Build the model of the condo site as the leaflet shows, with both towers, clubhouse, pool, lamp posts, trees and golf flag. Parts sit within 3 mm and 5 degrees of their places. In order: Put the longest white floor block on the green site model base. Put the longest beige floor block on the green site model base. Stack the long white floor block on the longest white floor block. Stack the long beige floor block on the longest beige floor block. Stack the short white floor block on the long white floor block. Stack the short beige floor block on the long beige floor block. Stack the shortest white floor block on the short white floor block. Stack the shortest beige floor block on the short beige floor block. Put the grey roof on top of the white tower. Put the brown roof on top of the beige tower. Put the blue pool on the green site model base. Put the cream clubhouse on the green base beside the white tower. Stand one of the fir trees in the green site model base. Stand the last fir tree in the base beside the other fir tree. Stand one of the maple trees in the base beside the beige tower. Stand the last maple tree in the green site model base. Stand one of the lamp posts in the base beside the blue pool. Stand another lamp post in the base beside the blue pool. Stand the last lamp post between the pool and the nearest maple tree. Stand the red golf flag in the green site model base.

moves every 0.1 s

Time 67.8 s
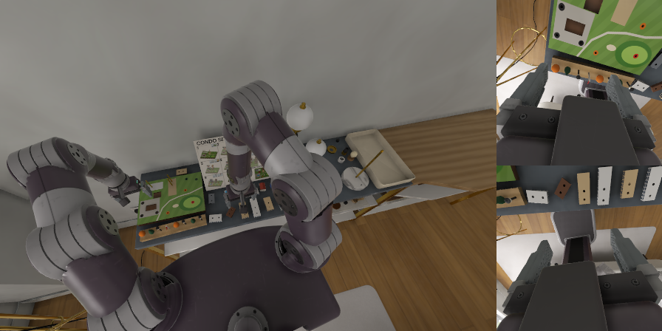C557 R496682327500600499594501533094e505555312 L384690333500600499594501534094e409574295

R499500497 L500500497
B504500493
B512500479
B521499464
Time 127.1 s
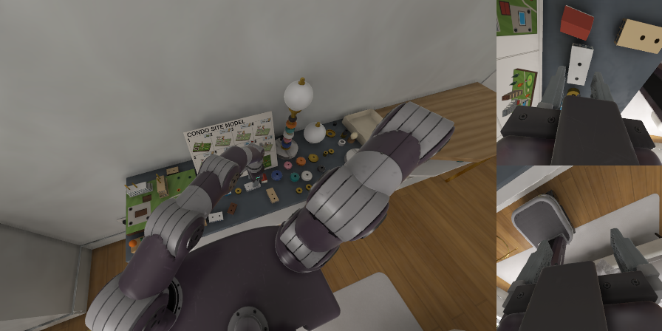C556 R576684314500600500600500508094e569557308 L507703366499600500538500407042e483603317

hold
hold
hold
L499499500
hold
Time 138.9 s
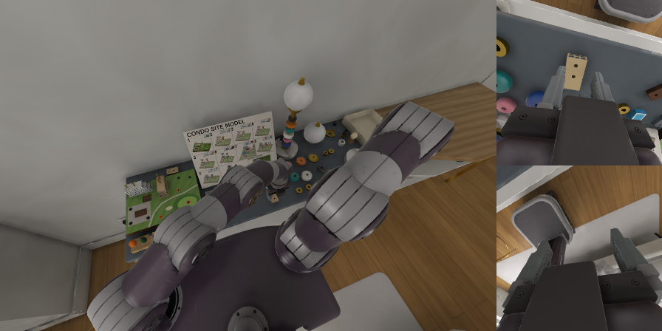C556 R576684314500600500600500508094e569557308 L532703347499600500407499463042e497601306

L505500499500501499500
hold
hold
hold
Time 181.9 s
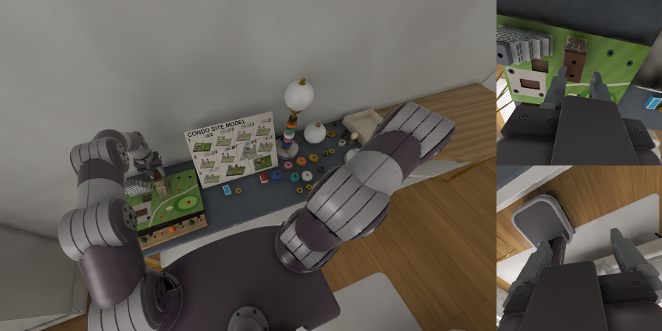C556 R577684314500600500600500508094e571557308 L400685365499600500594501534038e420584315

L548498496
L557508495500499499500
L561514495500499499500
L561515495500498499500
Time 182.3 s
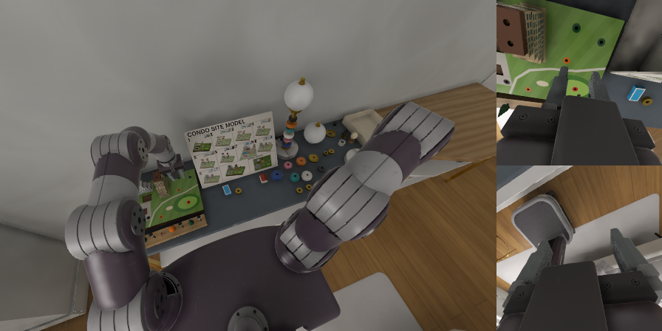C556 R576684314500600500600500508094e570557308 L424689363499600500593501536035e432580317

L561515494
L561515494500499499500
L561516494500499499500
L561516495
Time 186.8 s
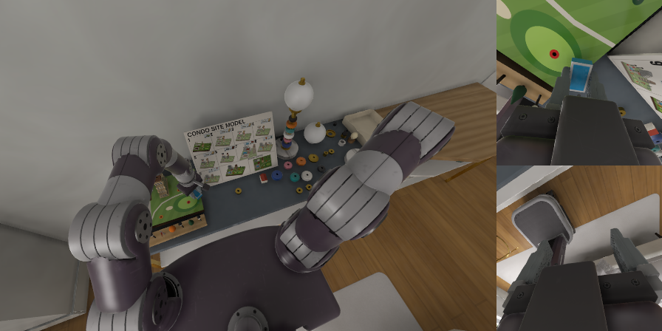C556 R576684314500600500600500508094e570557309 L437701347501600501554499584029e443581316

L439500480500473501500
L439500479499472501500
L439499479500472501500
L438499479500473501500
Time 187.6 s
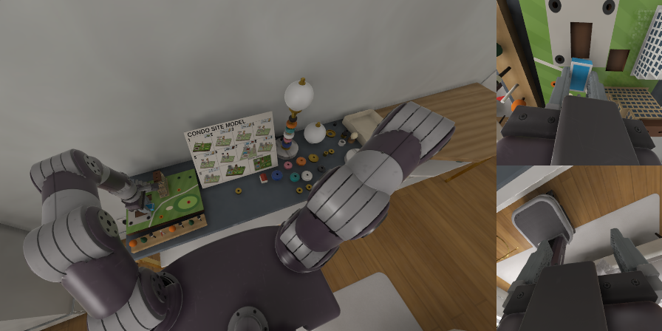C556 R576684314500600500600500508094e571557309 L387701330500600500477500597029e408582304

L464508487499484501500
L479508493500491501500
L492504497
hold
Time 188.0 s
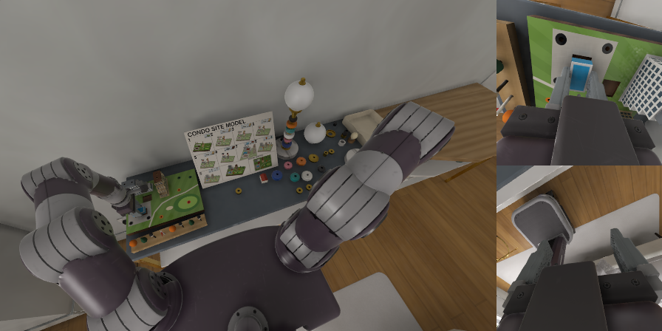C556 R577684314500600500600500508094e571557309 L379704328500600500466500594029e402586301

L501499499500500501500
L500499499
hold
L500501500502500499500
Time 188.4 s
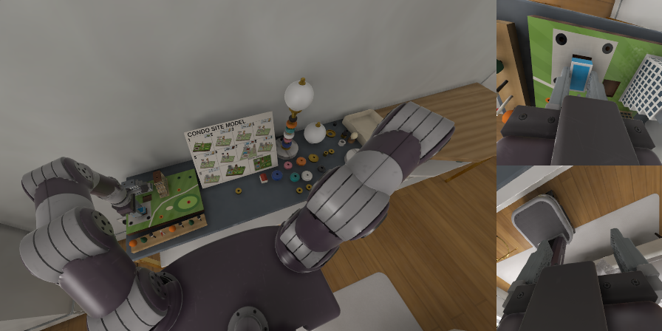C556 R576684314500600500600500508094e570557309 L379704328500600500466500594029e402586302

L502503501506500498500
L502504501508500498500
L501503500507500499500
L500503499504500499500
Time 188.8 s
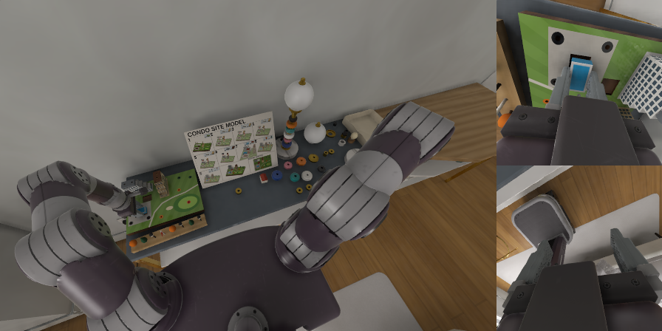C556 R576684314500600500600500508094e570557309 L380706329502600509466492594029e401587299

L500503499
L499502498
L498501496
L499500496498500501500
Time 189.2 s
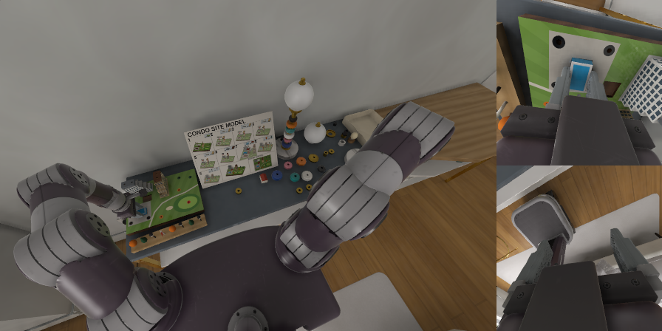C556 R576684314500600500600500508094e570557309 L379707328502599510466492594029e400588299

L500501498494500501500
L501502500492500502500
L501502500494500501500
L500501500497500501500
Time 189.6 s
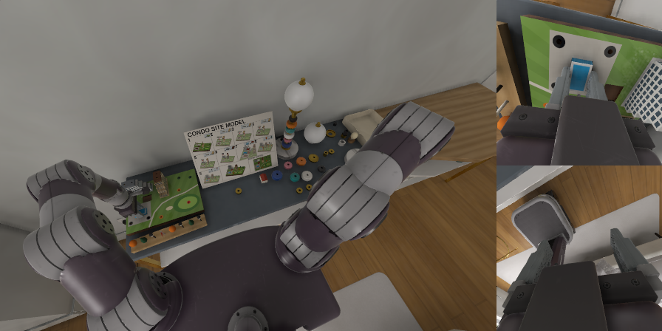C556 R576684314500600500600500508094e570557308 L379708328501600500466500594029e401589302

L500502499
hold
hold
L501500500500500500510
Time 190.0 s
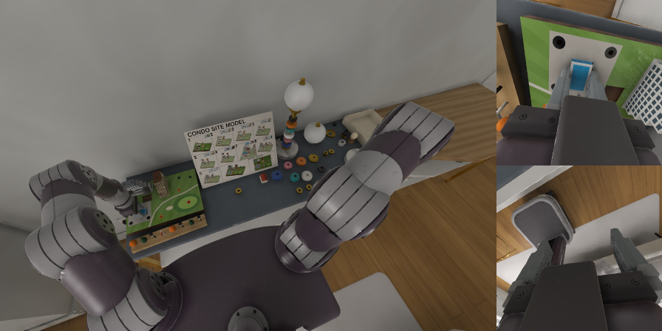C556 R576684314500600500600500508094e570557309 L379709328500600500466500594029e401590303

L501500500500500500507
hold
hold
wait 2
L500491499
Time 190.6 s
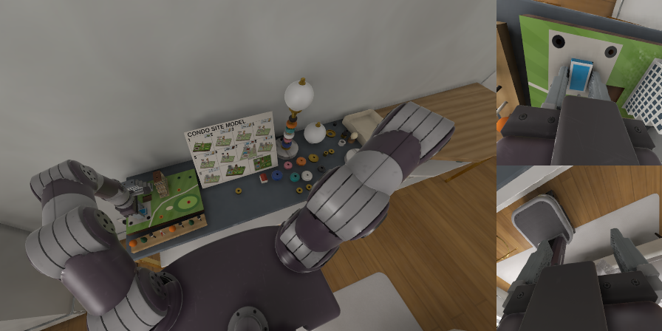C556 R576684314500600500600500508094e570557309 L380709328500600500466500594036e401590303

L503484500
L517485504
L534490510500501500510
L548494515
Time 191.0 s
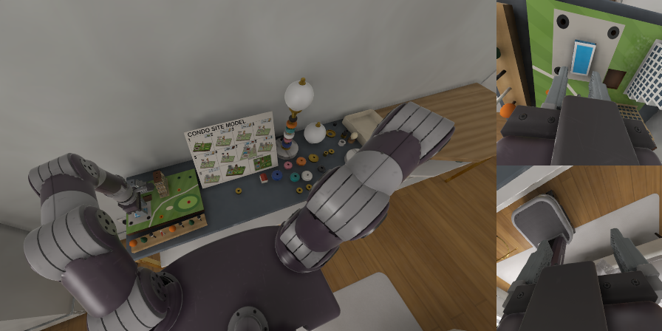C556 R577684314500600500600500508094e571557309 L387703331500600500466500594041e407584304

L557497518
L561499519500501499500
L561499519
L561499518500501499500
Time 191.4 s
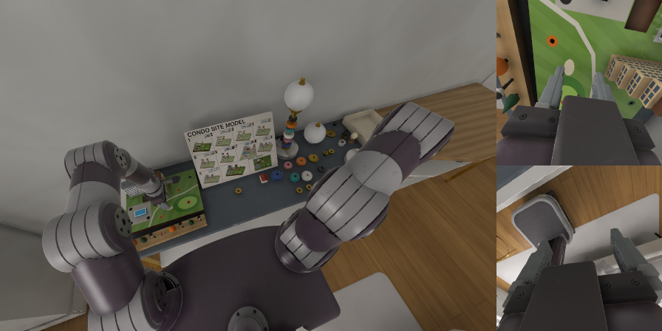C556 R576684314500600500600500508094e570557308 L412703339499600499467501595046e423582311

L561499519
L561499519501501499500
L561499519
L561499518501501498500
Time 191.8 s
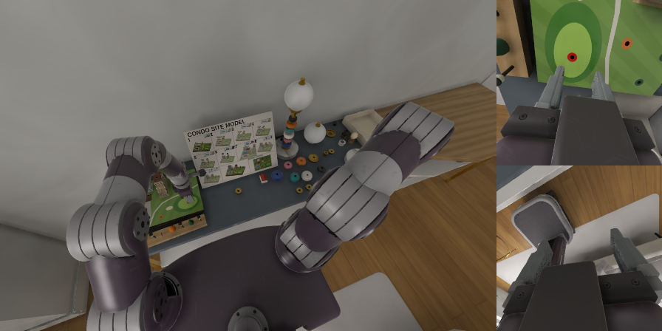C556 R576684314500600500600500508094e570557308 L437702347499600499469500595046e441583316

L561499518
L560498519500501499500
L561498519500501499500
L561499518
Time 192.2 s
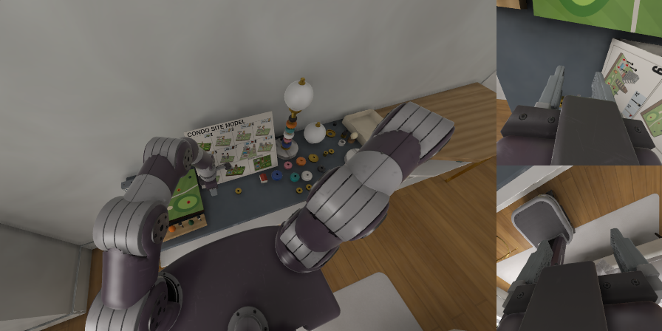C556 R576684314500600500600500508094e570557308 L463702356499600499470500595046e458586318

L560499518501501499500
L560498519
L557498518501501499500
L545499513
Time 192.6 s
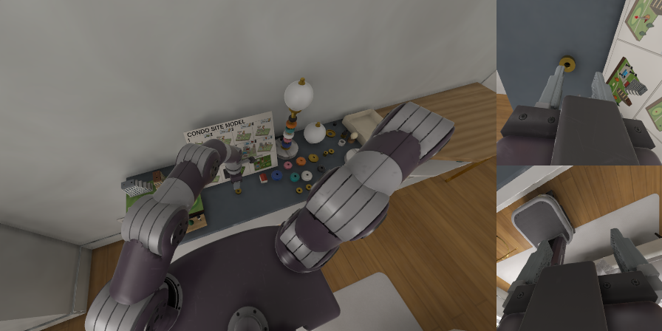C556 R576684314500600500600500508094e569557308 L488702364499600500471500596046e473594318

L531499509500501499500
L515499504
L504499501
L500499500501500499500
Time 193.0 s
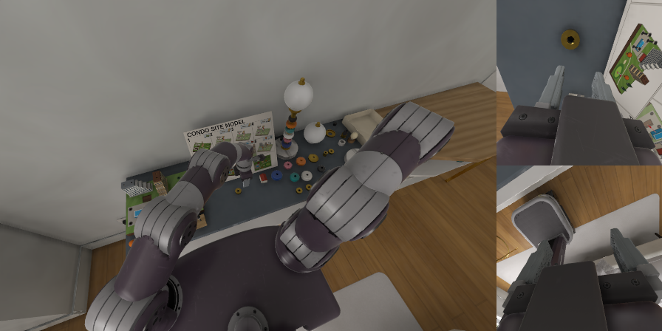C556 R576684314500600500600500508094e569557308 L496702367499600499472500596046e477599318

hold
L500499499
B500499500
B500491500
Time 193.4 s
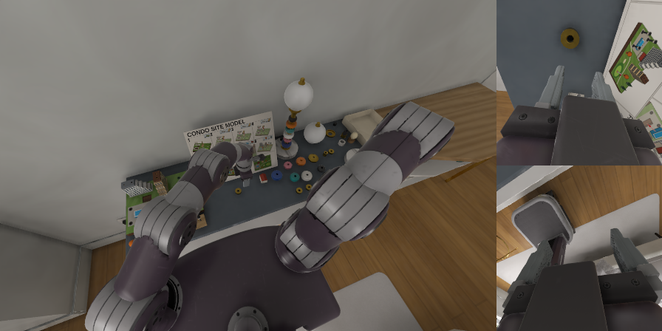C556 R576684314500600500600500508094e570557308 L497702367500600500472500596046e477598318

B500477500
B500464501
B499455501
B499453500
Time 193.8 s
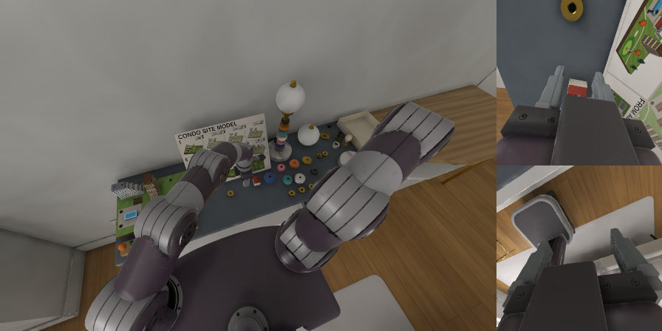C556 R577684314500600500600500508094e571557309 L497702367500600500472500596046e478599318

B499459500
B500471500
B500487500
hold
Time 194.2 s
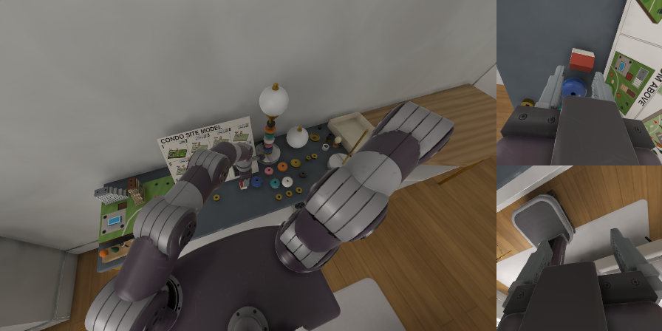C556 R574684314499600500600501508094e566556307 L495702366499600500472500596046e474598317

hold
hold
hold
hold
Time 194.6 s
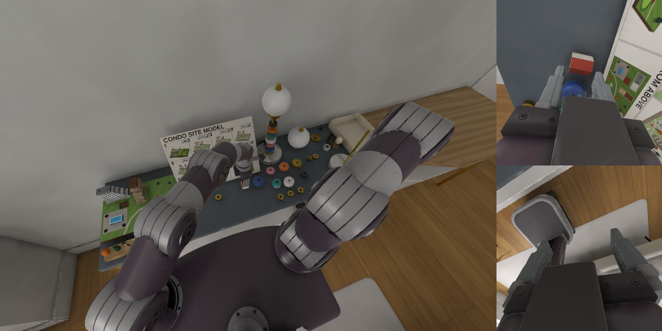C556 R576684314500600500600500508094e570557309 L497702367500600500472500596046e478599318

hold
hold
hold
hold
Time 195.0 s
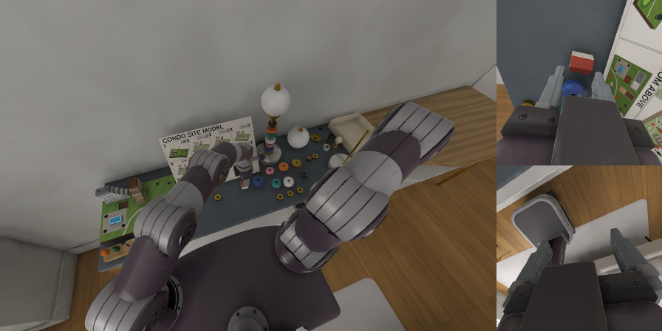C556 R576684314500600500600500508094e570557308 L497702367500600500472500596046e477598318

L498502500500502500500
L497506501500504500500
L497516501
L498525500
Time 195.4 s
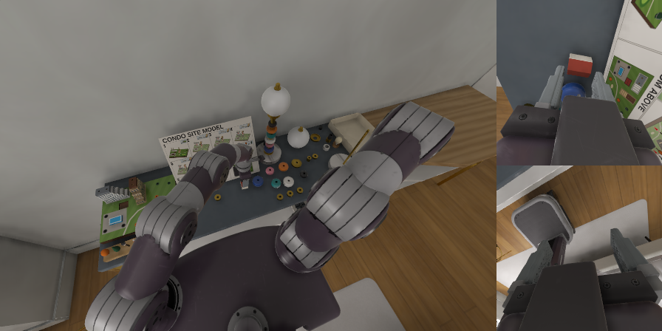C556 R576684314500600500600500508094e569557308 L496705367500600500475500597046e476602319

L499522499
L499514499
L500507499
L500503499
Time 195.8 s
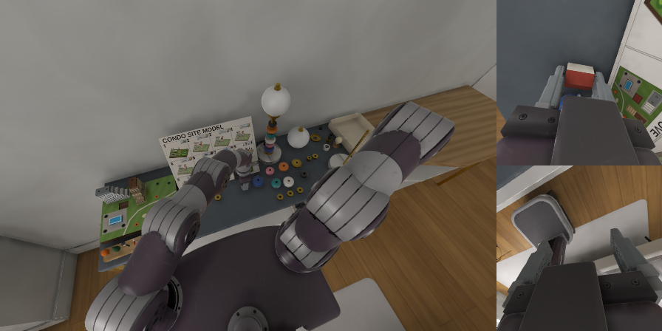C556 R576684314500600500600500508094e570557308 L496713367500600500475500597046e477609319

hold
hold
L499499499
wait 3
L500499499500500500460
